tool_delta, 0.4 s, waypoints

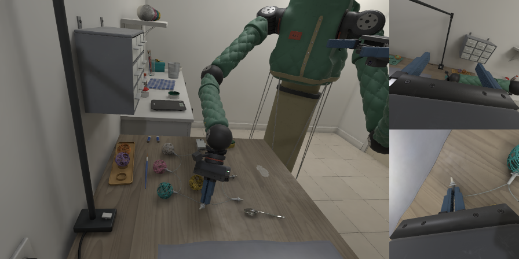R 86 510 523, -14 85 -51, -81 20 55, 5. L 381 17 563, -99 7 -9, -10 -5 99, 110. Camera 557, 4 44 90, 100 -10 0

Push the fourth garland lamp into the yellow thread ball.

R496513476505483530496 L499499500
